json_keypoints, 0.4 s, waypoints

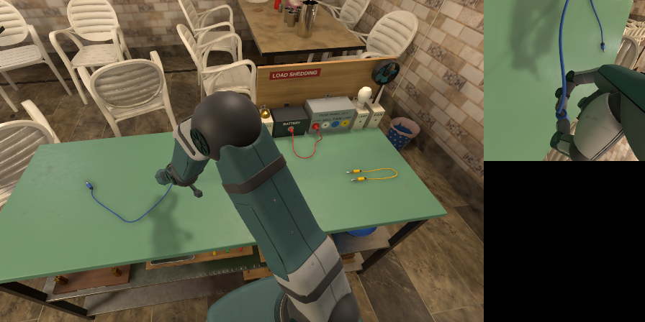R 611 245 89, 75 -28 -59, 12 95 -30, 0, tips 16 37 105, 28 56 107, 6 45 62. Base. Head -15 49. Camera 16 153 769, 64 -17 -75, -26 -97 0
{"arm": {"points": [520.2, 278.6, 159.7, 609.6, 235.1, 91.6, 612.1, 254.0, 85.7], "thumb": [16.1, 36.5, 105.4], "index": [27.6, 56.4, 106.7], "middle": [6.5, 44.8, 62.5]}, "base": [0.0, 0.0, 0.000], "head": [-0.263, 0.848]}

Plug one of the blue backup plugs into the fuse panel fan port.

{"arm": {"points": [492.1, 189.4, 157.5, 581.1, 135.3, 97.0, 584.1, 153.5, 88.5], "thumb": [20.5, 46.6, 100.5], "index": [21.6, 44.4, 98.7], "middle": [6.5, 44.5, 63.1]}, "base": [0.1, 0.0, 0.000]}
